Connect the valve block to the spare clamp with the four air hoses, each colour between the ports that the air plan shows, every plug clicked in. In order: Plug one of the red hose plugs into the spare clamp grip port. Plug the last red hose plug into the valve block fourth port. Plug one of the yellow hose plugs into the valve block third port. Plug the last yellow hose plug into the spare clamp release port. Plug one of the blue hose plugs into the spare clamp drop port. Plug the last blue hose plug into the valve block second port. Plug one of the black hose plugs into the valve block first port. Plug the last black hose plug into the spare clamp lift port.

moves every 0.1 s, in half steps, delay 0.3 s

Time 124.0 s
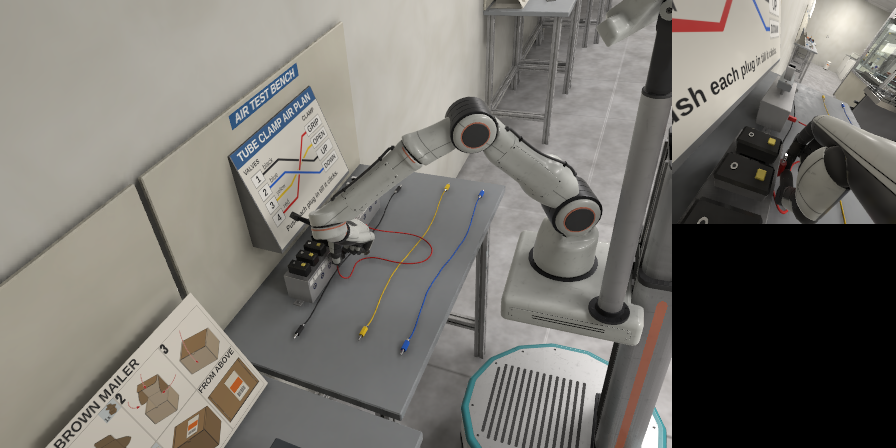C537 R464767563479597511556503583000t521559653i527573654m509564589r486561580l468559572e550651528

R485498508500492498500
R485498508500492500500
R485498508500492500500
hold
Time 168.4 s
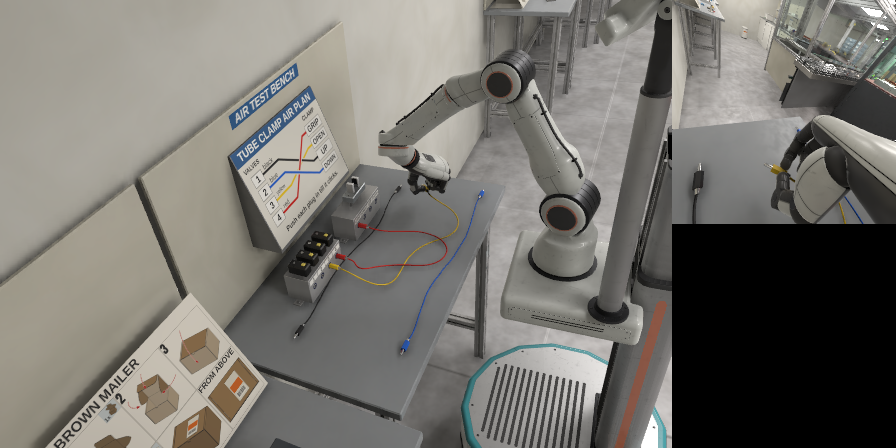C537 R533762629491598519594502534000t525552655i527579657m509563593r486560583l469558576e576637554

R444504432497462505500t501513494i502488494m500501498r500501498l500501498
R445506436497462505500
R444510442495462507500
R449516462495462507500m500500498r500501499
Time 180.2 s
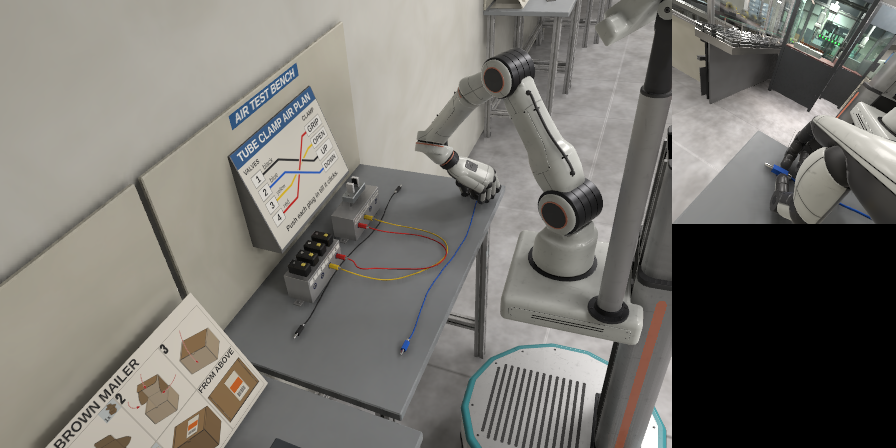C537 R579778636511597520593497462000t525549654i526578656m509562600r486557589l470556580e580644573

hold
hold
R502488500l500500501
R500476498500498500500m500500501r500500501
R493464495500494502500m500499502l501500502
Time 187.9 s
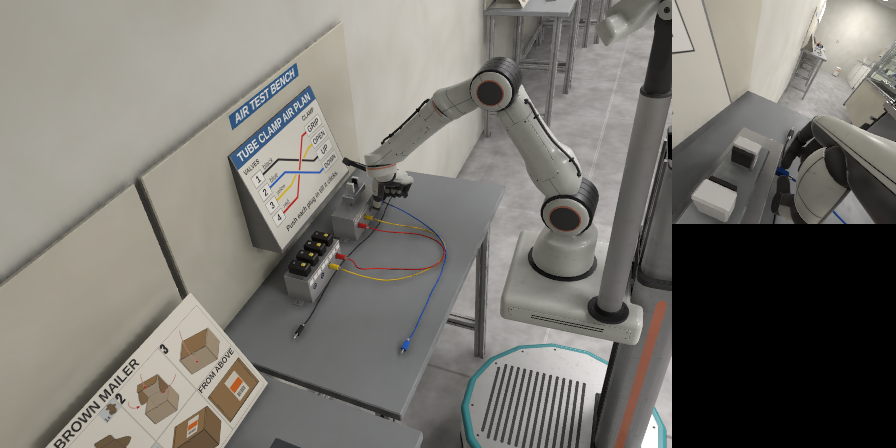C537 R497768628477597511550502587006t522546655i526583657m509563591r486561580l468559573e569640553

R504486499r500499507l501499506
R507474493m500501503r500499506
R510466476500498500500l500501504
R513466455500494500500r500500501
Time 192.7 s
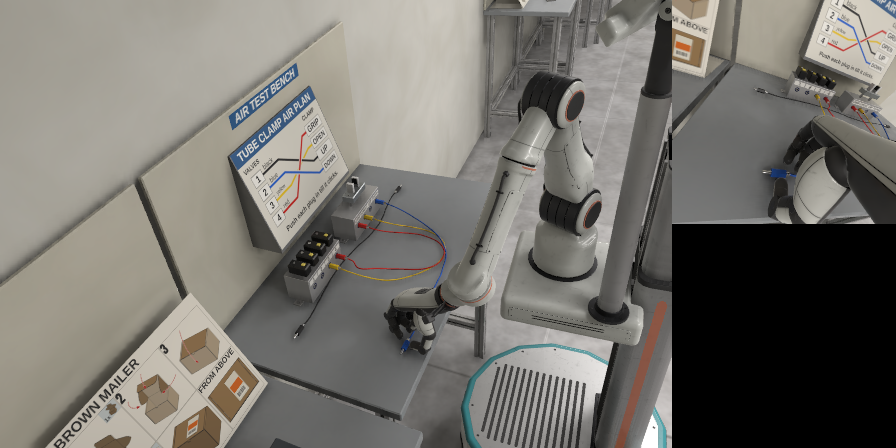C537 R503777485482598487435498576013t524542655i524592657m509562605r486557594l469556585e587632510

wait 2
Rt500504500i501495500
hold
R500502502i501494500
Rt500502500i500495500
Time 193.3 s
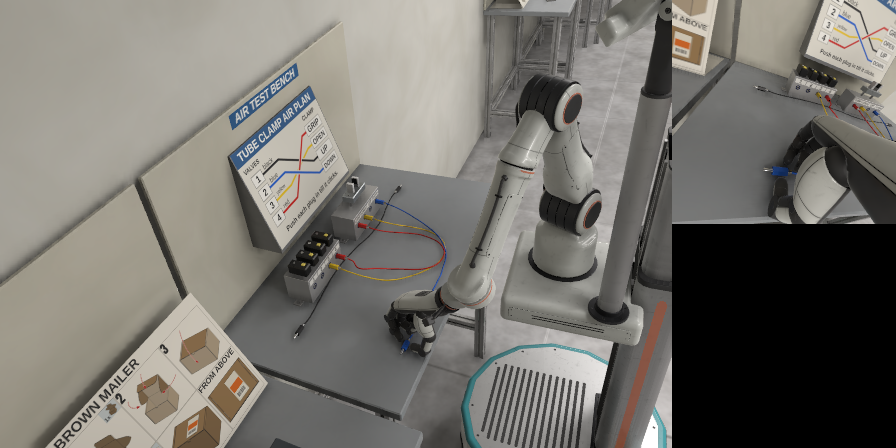C537 R503778485482597487436498576013t525542655i524592657m509562605r486557594l469556585e585633509

Rt500502500i500495500
Ri500495500
Rt500503500i501495500
Rt500503500i501495500
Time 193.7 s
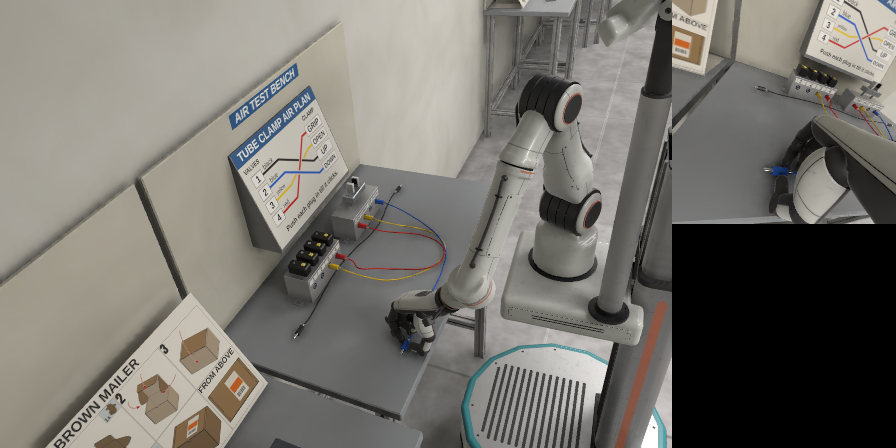C537 R503778485482597487436498577005t525547654i525584657m509562605r486557594l469556585e585633509

Rt499500500i500499499
Rt500502499i500498498m500500497r500500498l501500498
Rm500499495r500500496l501500496
R502500502t500504499i500496498r500500496
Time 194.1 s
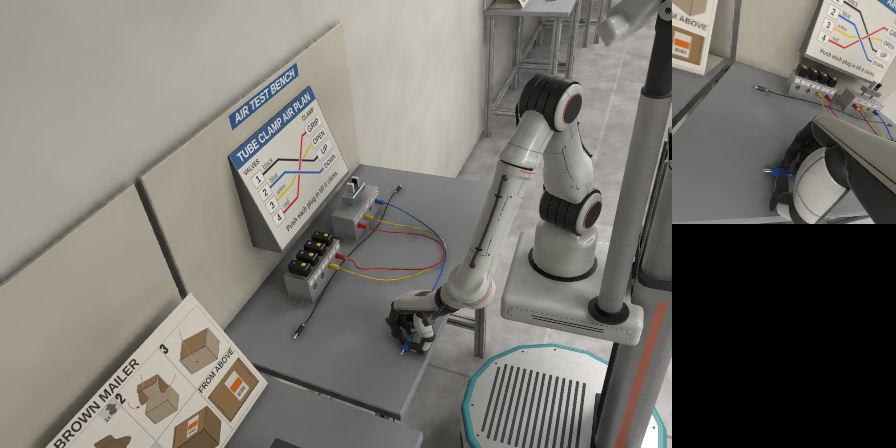C537 R503778485482597487436498577002t525548655i526581657m509562605r486557594l469556585e585633509

Rm500500495r500500496l501501496
Rm500500496r500501496l500501497
Rm500501497l500501497
R500492502
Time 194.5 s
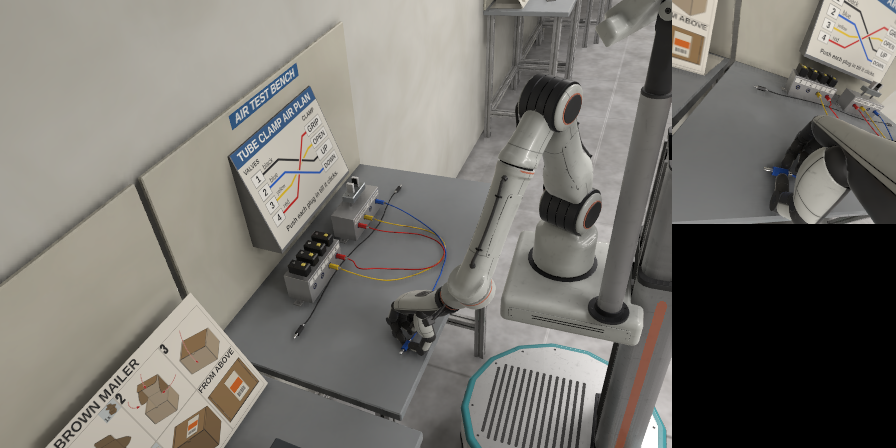C537 R503778485482597487436498577001t525549654i526580656m509561601r486557590l470556581e585633509

R500482502502502502500l501500500
R499468504502504502500t500503499m500500501r499500501
R494456511500506500500t500503499i500496499
R486454525500514500500t501504499i501496499m500500499r500501499
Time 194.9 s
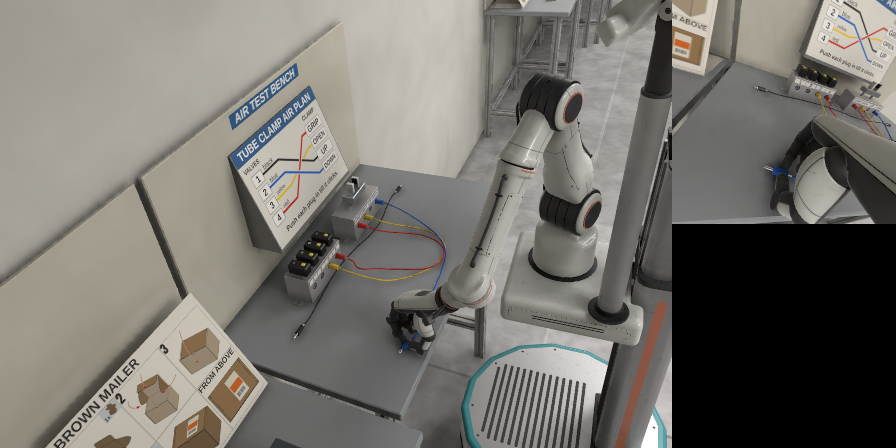C537 R503777485481597487436498577000t525550654i526579656m509562597r486558586l470557578e586633509

R476460540500524500500t501505498i501495498m500501497r500501497l500501498
R469468549498530500500t501506498i501494498m500500496r500501496l500501497
R465472558498534502500m500501496l500501497
R463476561500536502500t500507497i501493497r500501497
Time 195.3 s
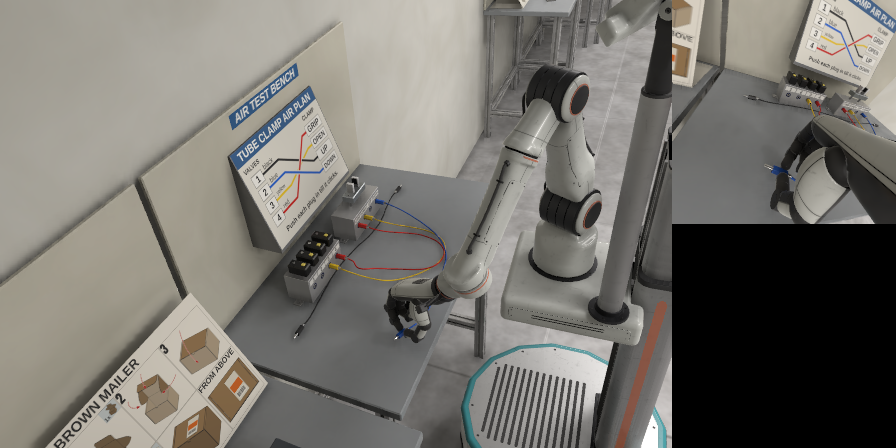C537 R501768489480597489442497582000t525551654i526579656m509562597r486558586l470557578e590631513

R463480561500536502500t500508497i501492496
R463486561500536500500t500509497i502491496
R463488561500536502500t500509496i502491495
R461492561500536502500t500510496i502490495r499501500
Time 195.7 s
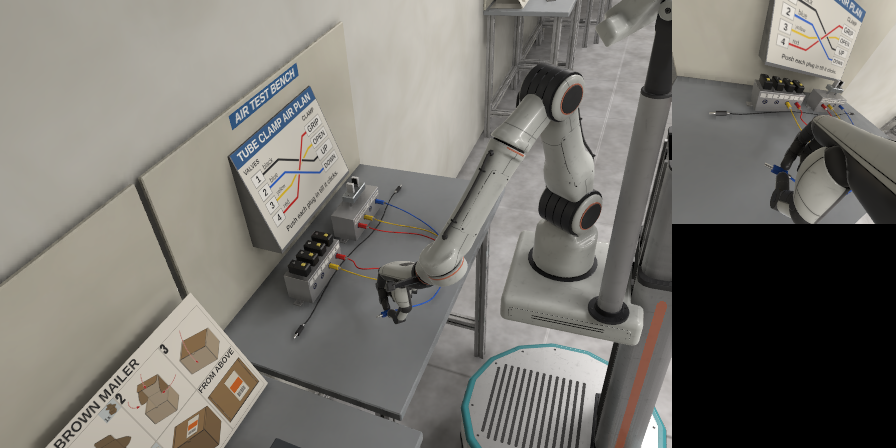C537 R493763501477597493465499594000t525551654i526578657m509563592r486559582l469558575e588631515

R461496563500536502500i502489494m500500499r499501499l500500499
R461500563500536502500t501511495i502488494l500501499
R463504561500536502500
R463506559500538502500t501512494i502488493m500501498r500501499l501501499
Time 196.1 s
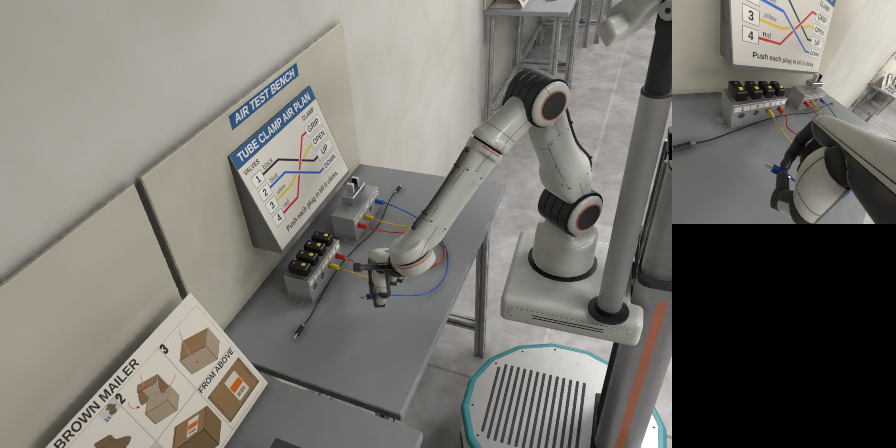C537 R485761515476597498492500600000t525552654i526578657m509563592r486560582l469558575e581633516

R462510555500536502500
R465514546500536500500
R469522533500536500500
R473522523500530502500
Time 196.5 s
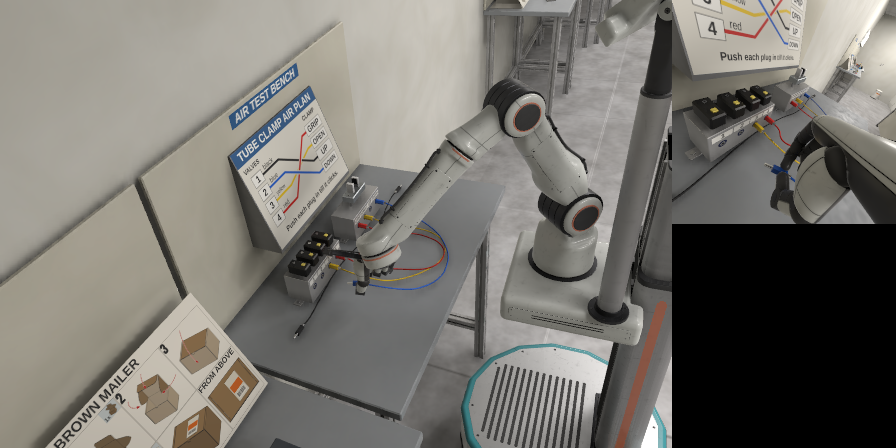C537 R476762528475597504520501598000t525552654i526578657m510564590r486561581l469559573e570638516

R482518513500522502500
R493508505500512502500
R500502502
Rt500510495i502489494r500501498l500500499
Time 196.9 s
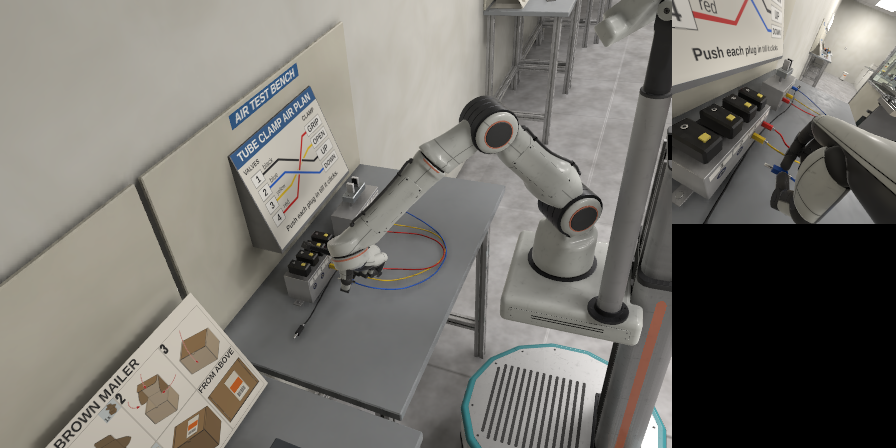C537 R470766535477597509542501591000t525552654i526578657m510564589r486561580l469560573e557646517

R502498502t500506497i501493496m500500499
Rt500505498i501494497
R497498505
R487498508
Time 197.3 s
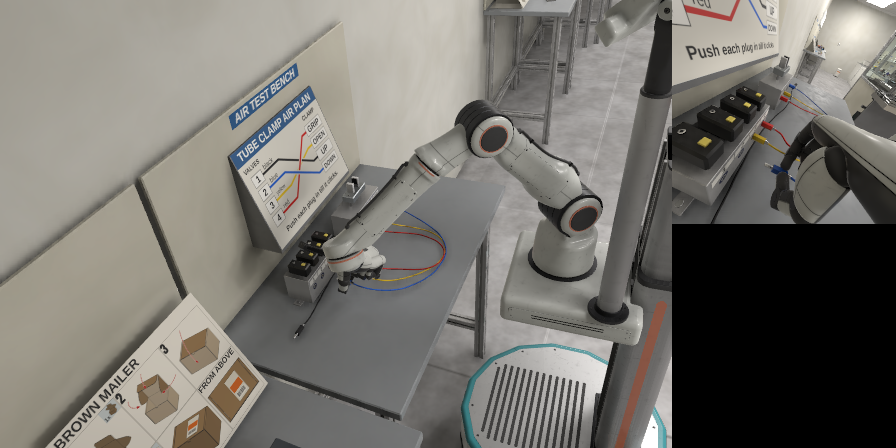C537 R469767536477597511546501589000t525551654i526578657m510564589r486561580l469560573e555648517

R476498514498500500500t500506497
R467498520
R463498522
R464498518
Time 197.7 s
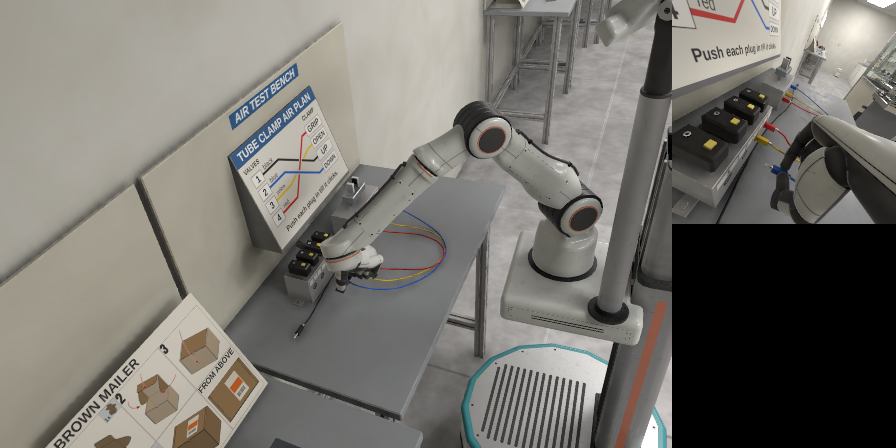C537 R467767536477597511546501589000t525551655i526578657m510564588r486561579l469560572e554649517

R474498514
R485498508i501493496
R493496505
hold
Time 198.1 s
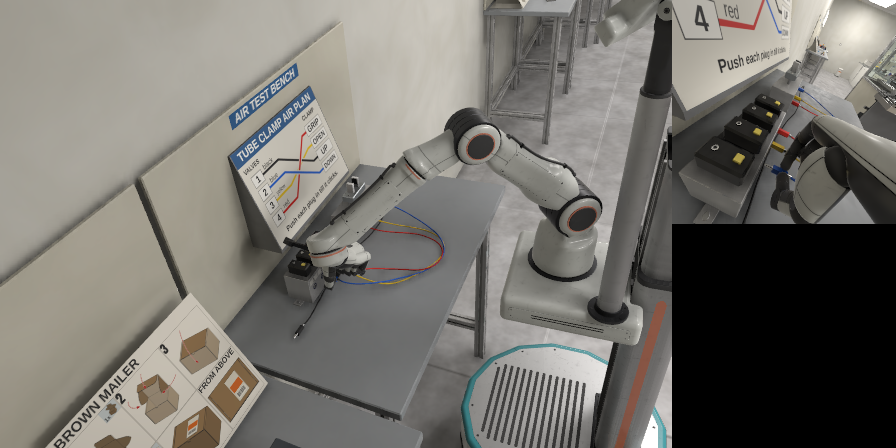C537 R458767541478597510546502589000t525551655i526578658m510564588r486561579l469560572e549653518

R498498502498498502500t501508497i502492496
Rt501509496i502491495
Rt501510495i502490494
Rt501512494i502488493
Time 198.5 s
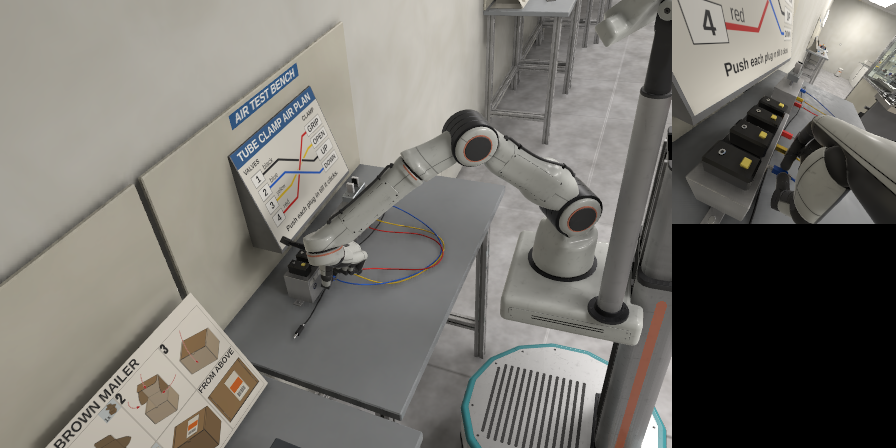C537 R457767542477597510546502589000t525551655i526578657m510564588r486561579l469560572e548654519

R496496503t502518491i503483490m500500501r500500501
R491496506500502500500t503521489i504480487
R483498509i503479487
R479498509500502502500i501478485r499500500
R483498509t505520489i503479486
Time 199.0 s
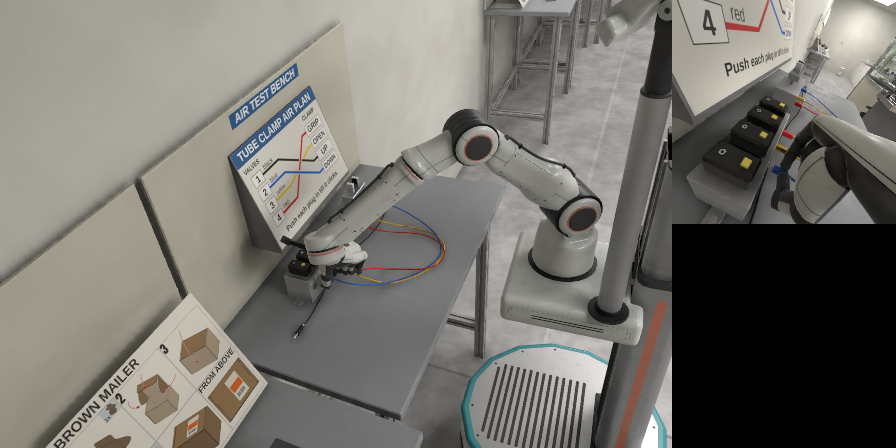C537 R457767542477597509546503589000t525551655i526578657m510564588r486561579l469560572e548654519

R481498509500500502500
R479498509500500502500
R479498509
R485498508498500500500
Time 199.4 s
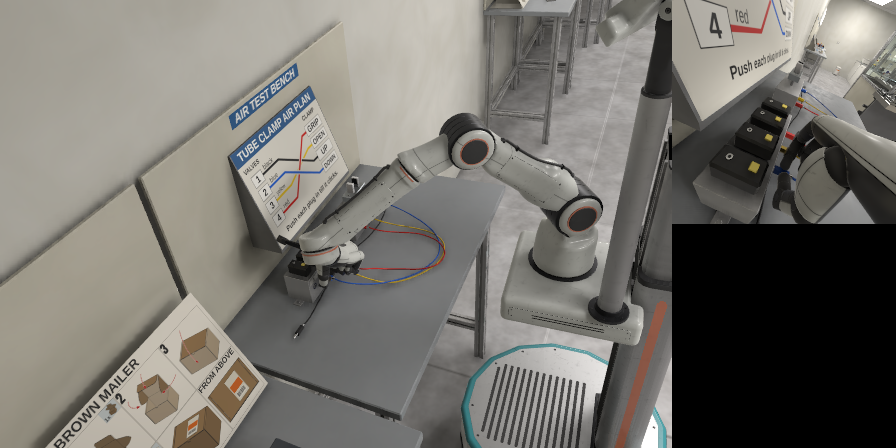C537 R454767543477597510548502587000t522552654i527578658m510564589r485561580l469560572e546656519

hold
hold
R492498503t505519490i504480487r500500499
R498498500t505516492i504482489m500500499
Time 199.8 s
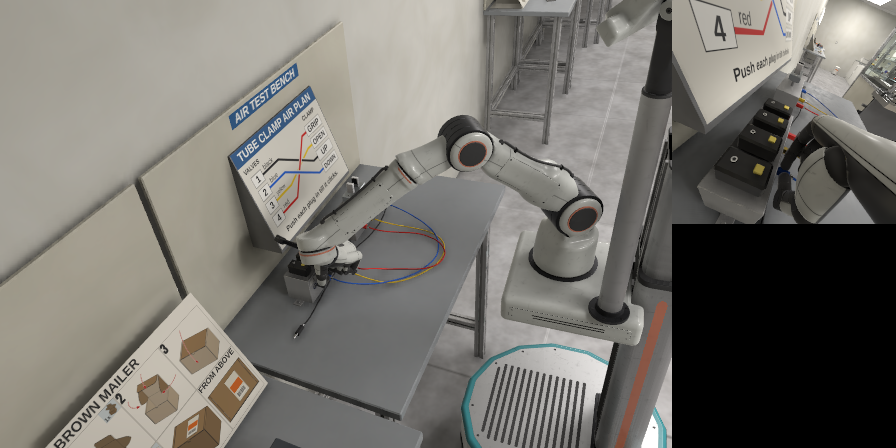C537 R453767543477597511550502587000t522553654i526578658m510564589r485561580l468560572e545657519

R504498499t504514493i503484491
R510498496t504513493i503486491
Rt504512494i503487492
hold
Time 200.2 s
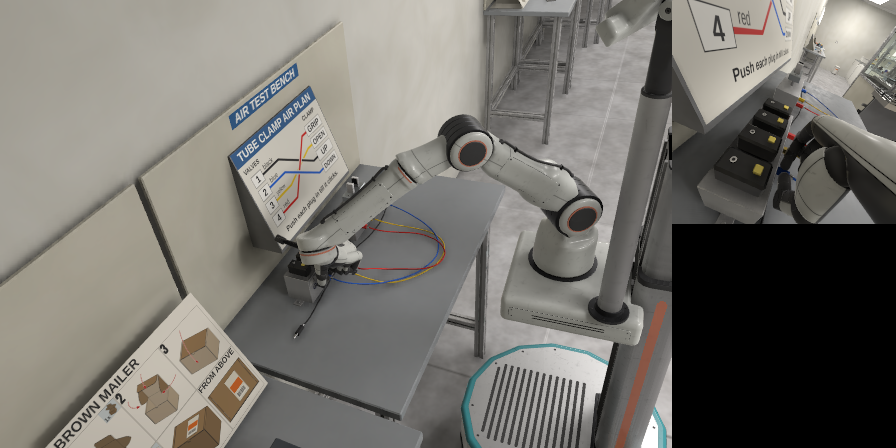C537 R453767543477597511549502587000t522552654i526578658m510564589r485561579l468559572e545657519

Rt501511494
Ri501488493
Rt501508496i501491495
Rt500503499i500497499
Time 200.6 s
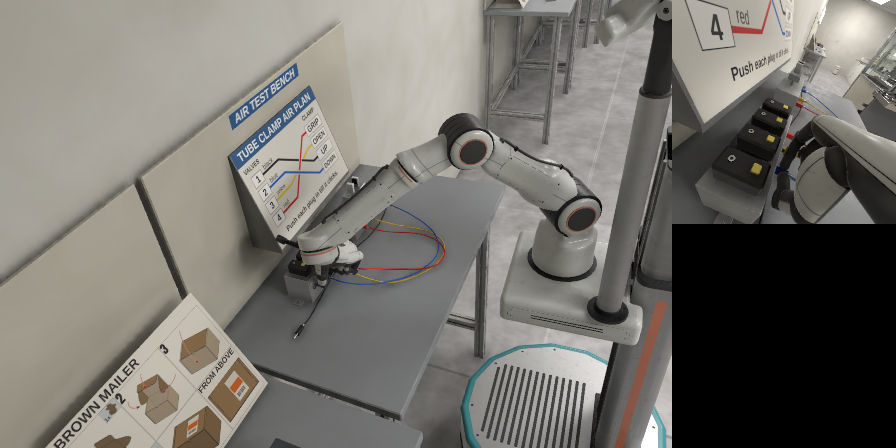C537 R454767543477597510549502587000t524552655i528578658m510564588r485561579l468559572e546656519

R506498499t500499500i501500500
R504498499i500501500
Rt500498500i500502500
Rt500497500i500503500
Rt500494500i499508499m500499503r500499502l500499502
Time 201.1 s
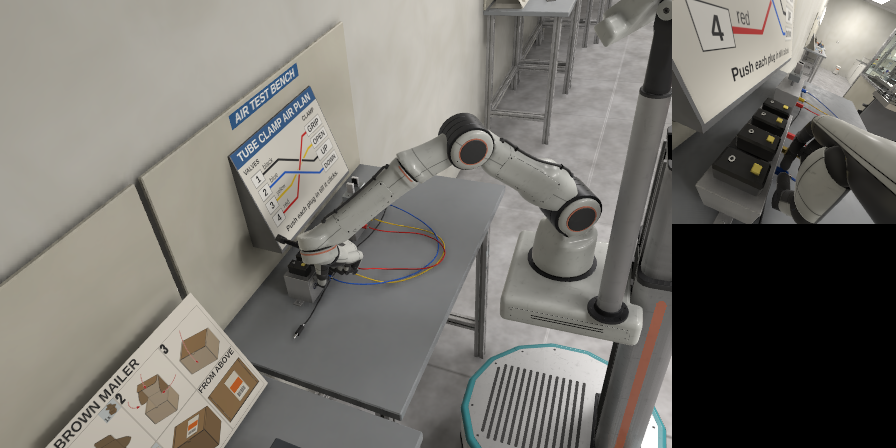C537 R454767543477597510549502587000t524552655i527579658m510564588r485561579l468559572e546656519

Rt500490500i498514498m500499508
Rt501493500i498515499m499499508r500497508l501497507
Rt501497500i497514500m499500509r500498506l501499504
Ri497509501m499500508r501496506l502498507
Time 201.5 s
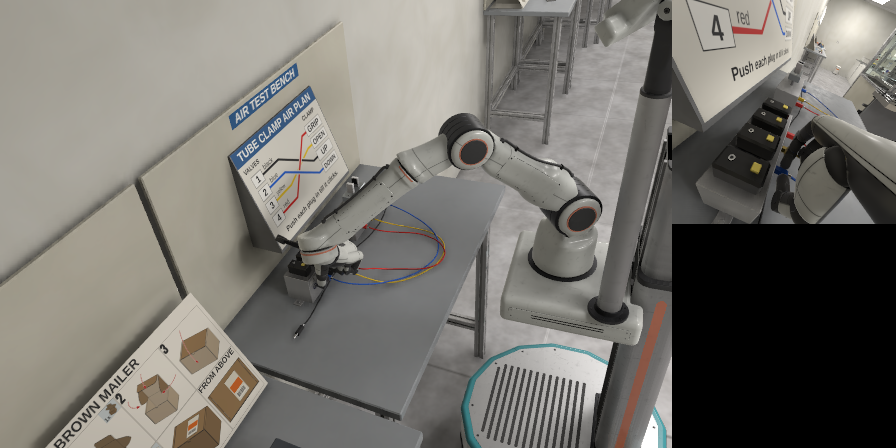C537 R454767542477597510549502587003t524548655i527581657m510564589r485561580l468559572e546656519

Rm500499507r501498505l501499506
R503500504i498503502
R507492503i498501503m500500502r500500503
R512480502m500500501r499501502l501500501
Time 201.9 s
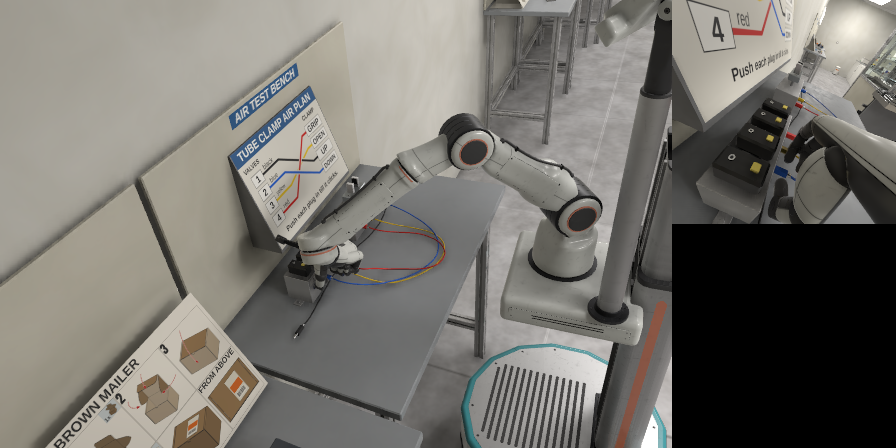C537 R454767542477597510549502587016t524542655i525594655m509563599r486558587l469557578e546656519

R524468488500494500500i499499502m500500501r499501502
R536460472500488500500i500496500
R550466456502480500500i501495499r500501501
R557480448502474500500
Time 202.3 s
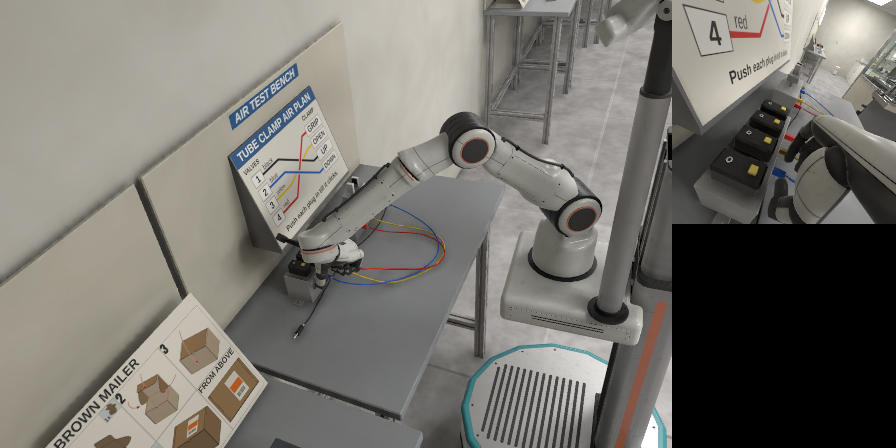C537 R455765543477597510549502587016t524542655i524597658m509562605r486556592l470556584e547655519

R561488440502470500500
R560490434502466500500
R547492430500464498500
R530494424500464498500
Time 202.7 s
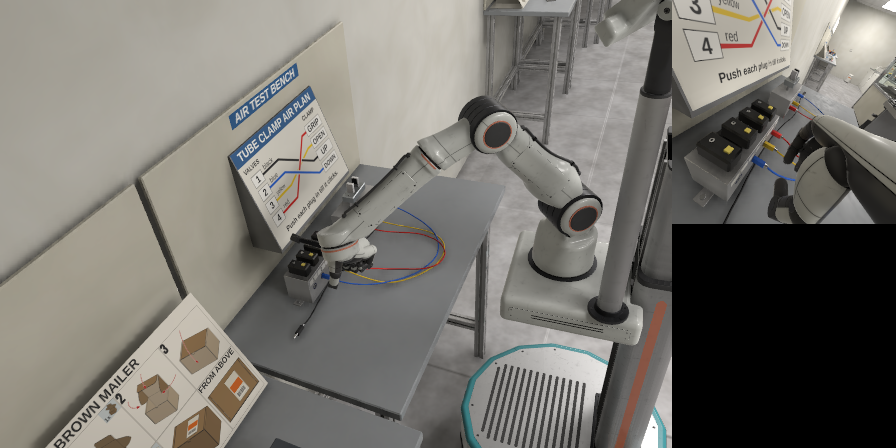C537 R464759534476597508536501593014t524542655i524593657m509562605r486557593l470556584e558645517

R499496421502464498500
R470500424502462498500
R442506444500462498500
R426512467500462498500
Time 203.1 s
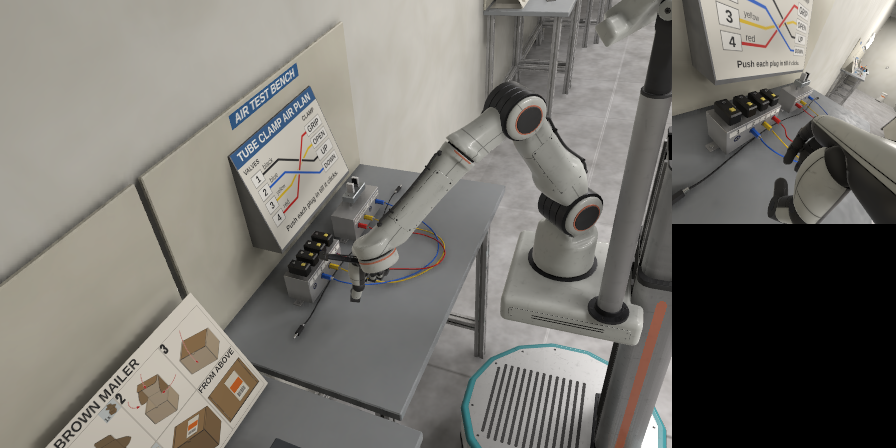C537 R474758517474597502509500600014t524542655i525592657m509562605r486557593l470556584e570638514

R411516490498462500500
R404518505498462500500
R405522513500462500500
R413526516500462502500
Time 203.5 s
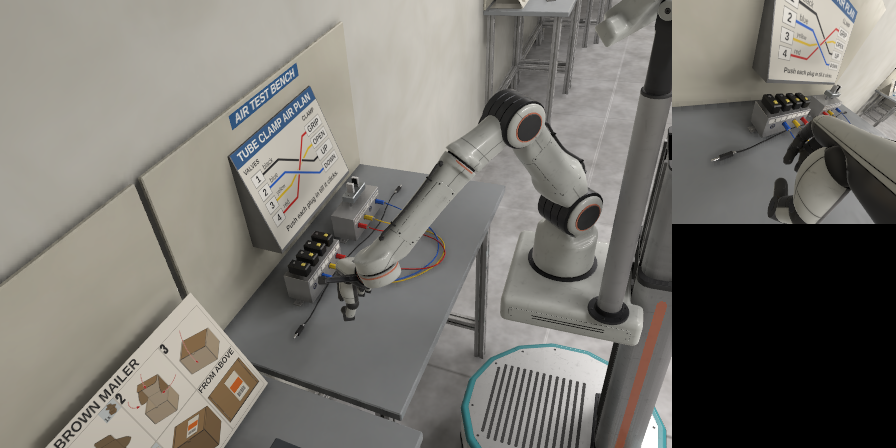C537 R463759504477597498481498598014t524542655i525592657m509562605r486557593l470556584e567641510

R433536515499462504500
R456542513499464504500
R479538509501474504500
R495526505501484504500
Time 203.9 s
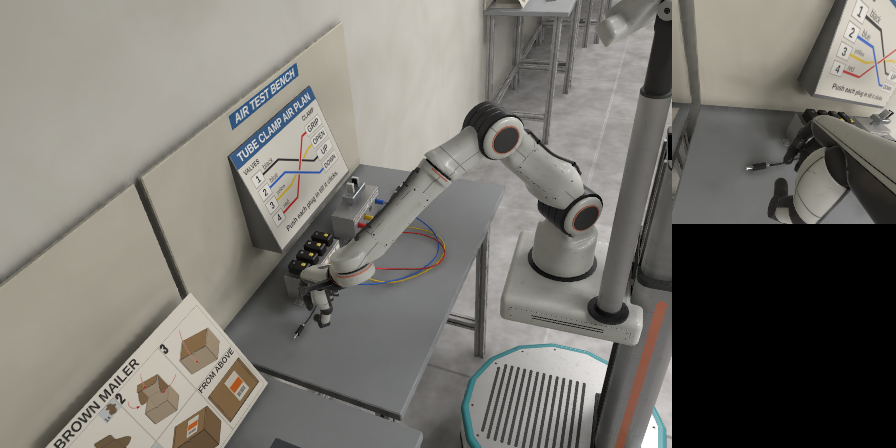C537 R445764505480598492457498590014t524542655i525592657m509562605r486557593l470556584e557647511

R501512504499492504500
R503502504498498502500
hold
hold
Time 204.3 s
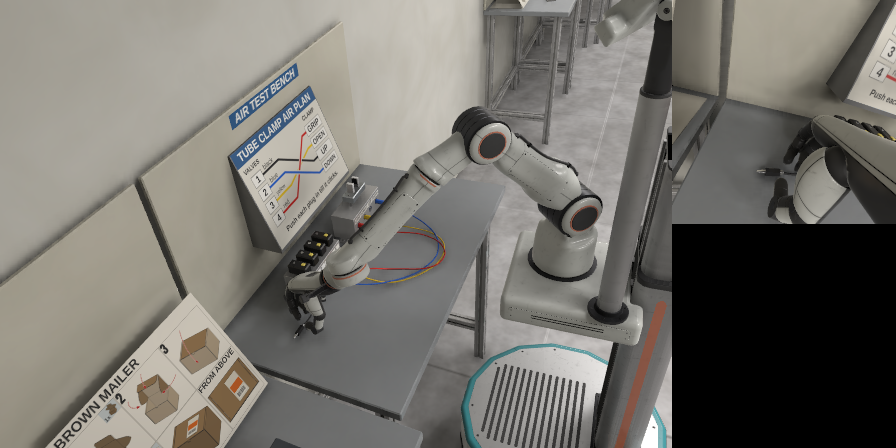C537 R437773506482598488436497577014t524542655i525592657m509562605r486557593l470556584e553650514

R494502503
R486508502500502500500
R488514500
R496518499
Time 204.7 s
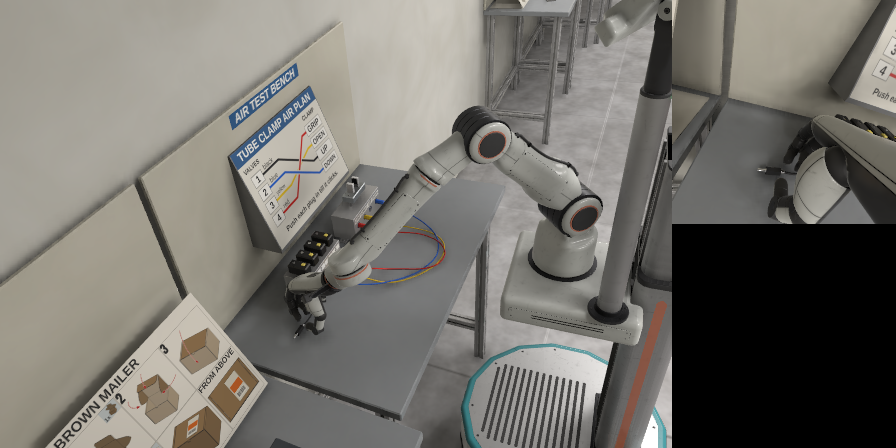C537 R437773506481597487435497576014t524542655i525592657m509562605r486557593l470556584e553650514

R502514500
R502510502
Ri500499499
Rt500499500i500497499
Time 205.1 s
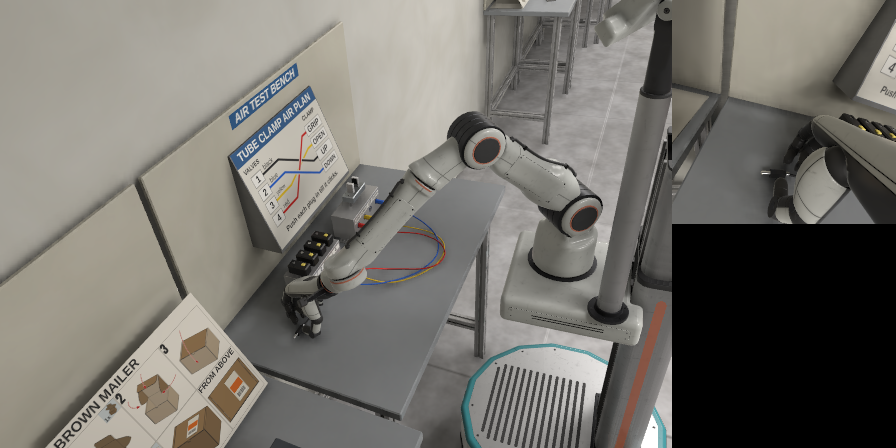C537 R434777506481597487436498577014t524542655i525592657m509562605r486557593l470556584e550653513

Rt500502499i501495498m500500497r500500497l500500498
Rt500505499i501493498m500500495r500500496l501500496
Rt500501501i500498501m500500501r500500501l500500501
R502500502t500503501i500497501
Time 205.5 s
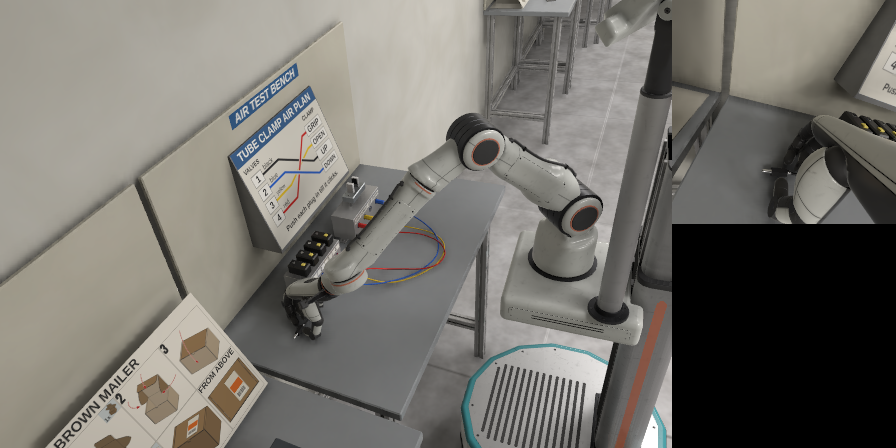C537 R434778506481597487436498577013t525542654i525591656m509562605r486557593l470556584e550653513

Ri500497501
Rt499503501i500495500
Rt499504501i500495500
R502500502t500504501i501495500
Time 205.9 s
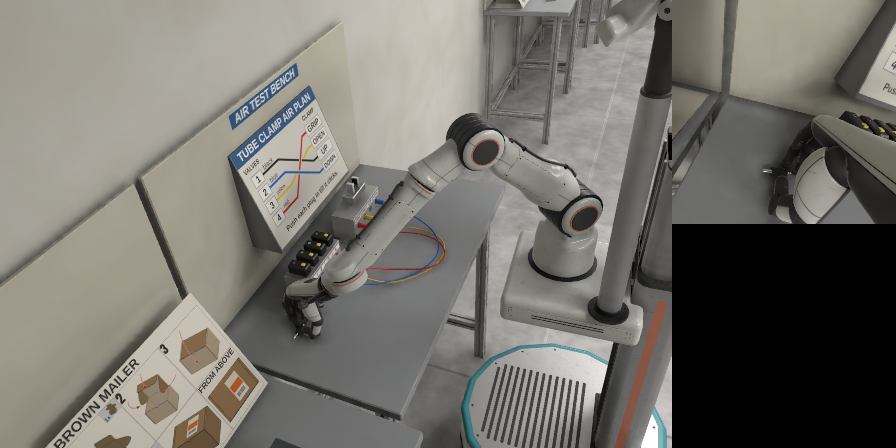C537 R434778506481597487436498577008t525545654i525587656m509561604r486557593l470556584e550653513

Ri501495500
Rt500499500i500499499
R502500502t500502499i500498498m500500498r500500498l500500498
Ri500498498m500500496r500500496l501500496
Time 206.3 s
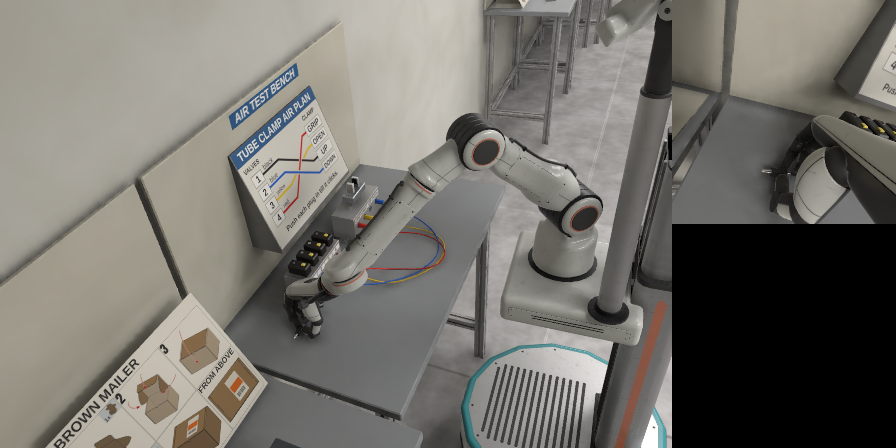C537 R434777506481597487436498577002t524548655i526581657m509561605r486557594l470556585e550653513

Rt500504499i500496499m500500495r500500496
Rm500500495r500500496l501501496
Rm500500496r500501496l500501497
Rm500500496l500501497
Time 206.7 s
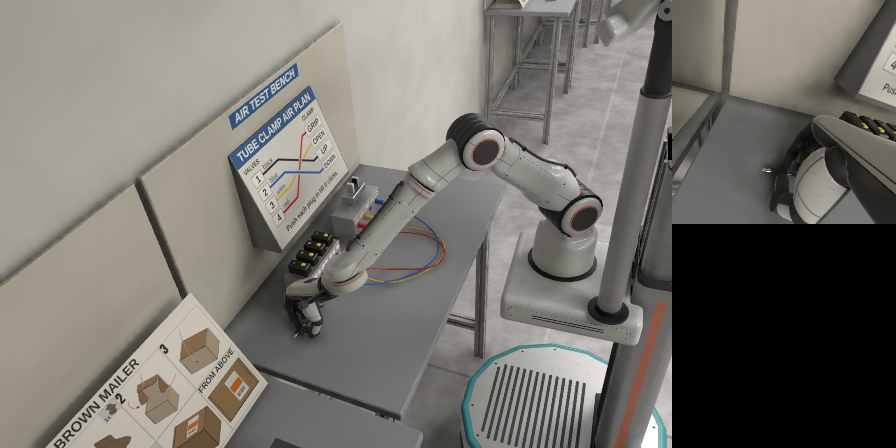C537 R434778506481597487436497577002t525548654i526581656m509562602r486557591l470556582e550653513

Rt500504499m500501497r499501497
R502496502r499501498
R506488499m500500501r500501500
R512480496500504500500i501496499l501500501
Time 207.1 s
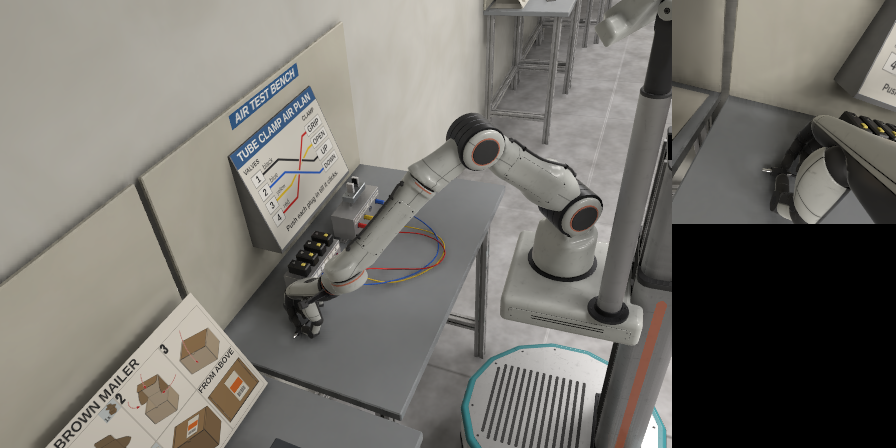C537 R434777506481597487436497577001t525548654i526580657m509562597r486558587l470557578e550653513

R527474490500516500500t501503499i501496499m500500502r500500502
R542472483500528500500t501504499i501495498r499500500
R551476480500534502500t501505498m500501498r499501498l500500498
R553484479498538500500t500506498i501494497m500501497r500501497
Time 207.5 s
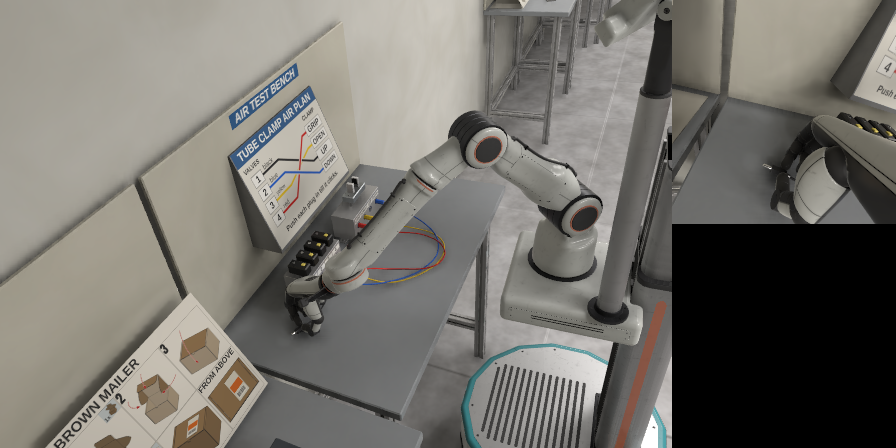C537 R435775506481597488437497577000t525550654i526579656m509562597r486558586l470557578e551652513

R554490481498538500500t500507498m500500497r500501497l500501497
R554490483500538500500t500507497i501493496m500500498
R557492489500540498500t500508497i501492496
R558492495498540498500i501491495
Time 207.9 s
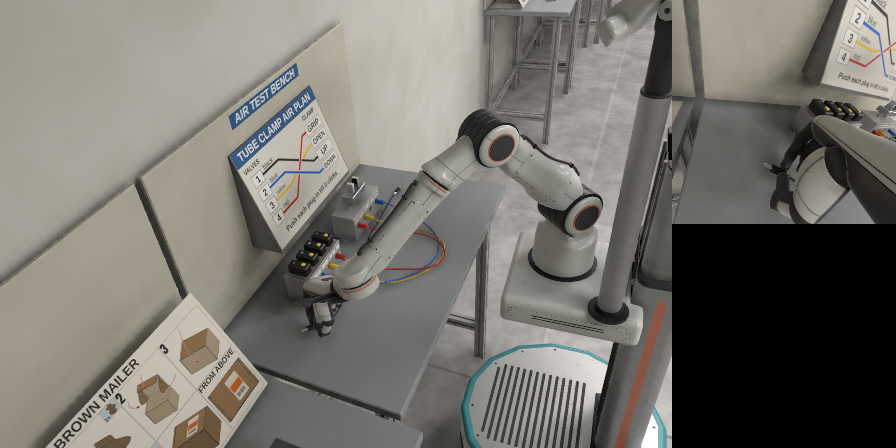C537 R446771501477597492461498592000t525551654i526578657m509563595r486559584l469557577e556649509

R557492503498538498500t501509496i502490495m500500499r500501499
R560490511500538498500t501510496
R564490518500540498500
R563492526498540498500t501511495i502489494m500500498r500501498l501500499
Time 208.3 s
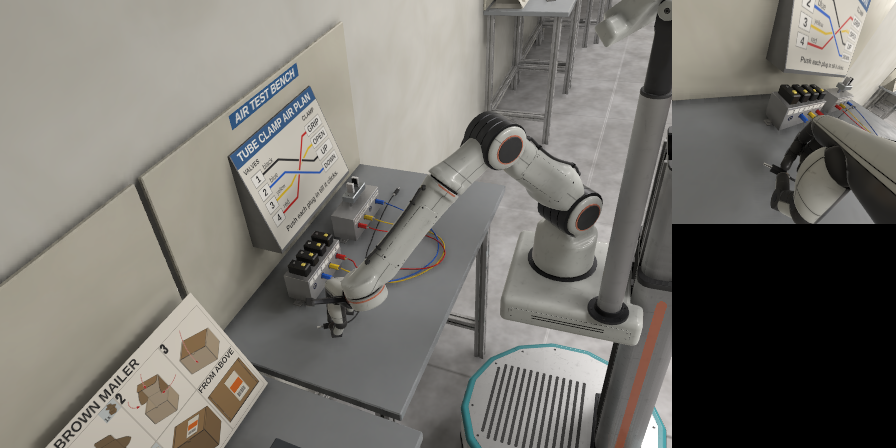C537 R458769499475597498489499599000t525551654i526578657m509563593r486559583l469558575e558649505

R558492535498540498500
R548490545498538498500t501512494i502488493m500501498l500501498
R522490559500536498500
R490492575500532500500m500501498r499501498
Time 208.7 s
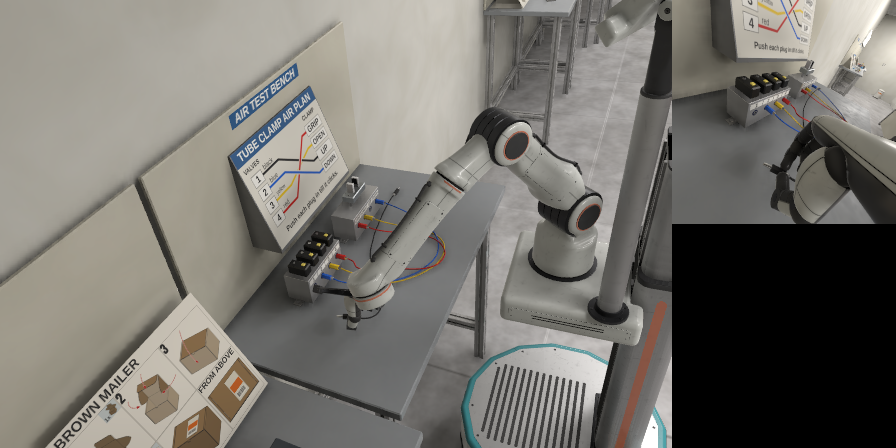C537 R470768503475597503515500599000t525551655i526578657m509563592r486560582l469558575e561647505

R459500573500524498500
R445504562500514498500
R450506542
R469504521500502502500
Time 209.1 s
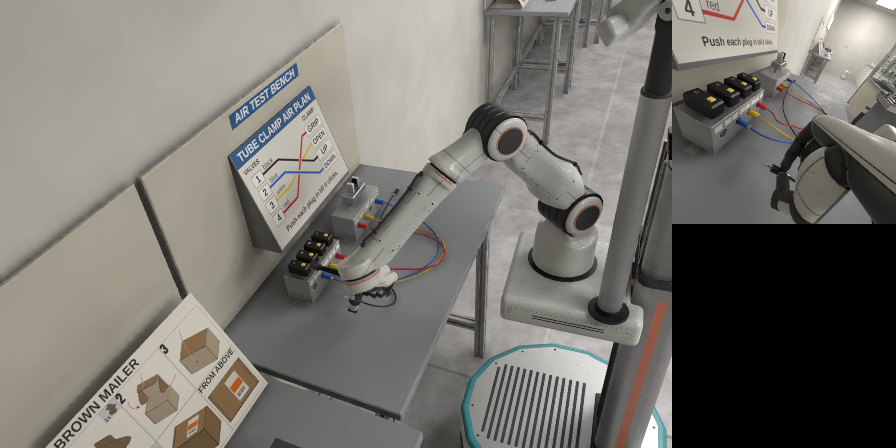C537 R473766518476597509543502590000t525551655i526578657m509564590r486561580l469559573e559646509

R487502508
hold
Rt501508496i502491495l500500499
Rt500505498i501494497
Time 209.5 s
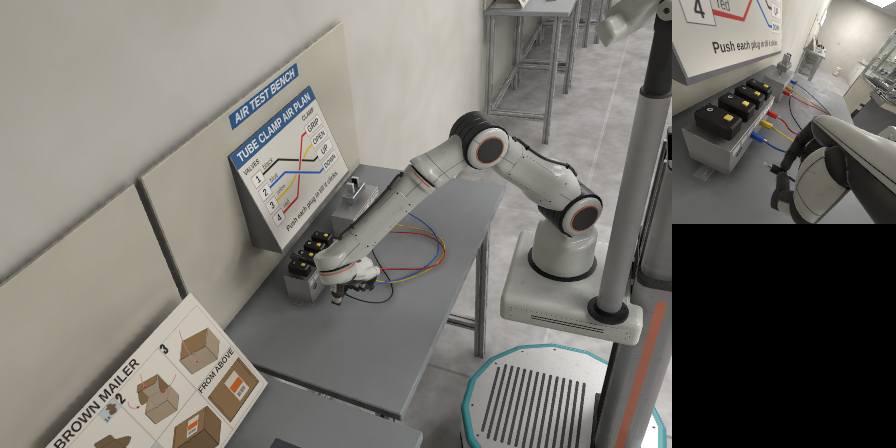C537 R464767525478597510547502588000t525551655i526578657m509564589r485561580l469559573e551652512

R500498502
R493496505l501500500
R482496511t500506497
R470496517500498500500
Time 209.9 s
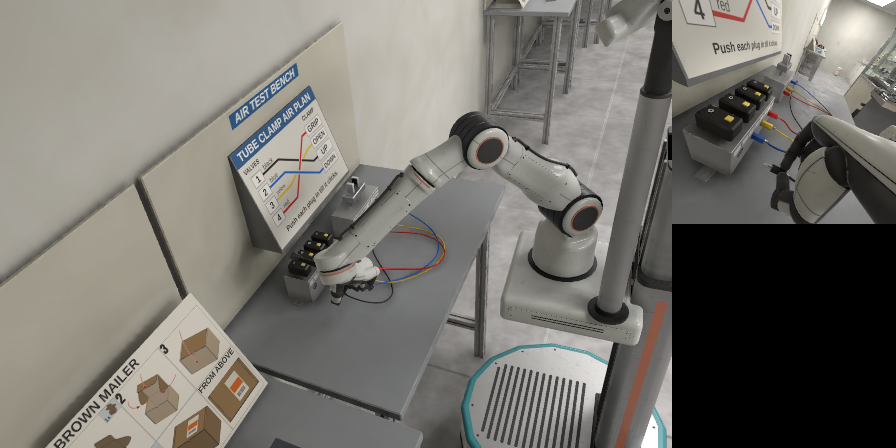C537 R464768526477597510547502588000t525551655i526578657m509564589r485561579l468559572e551652512

R465498520
R465498520
R470498517i501493496
R480496511t501508496i502491495
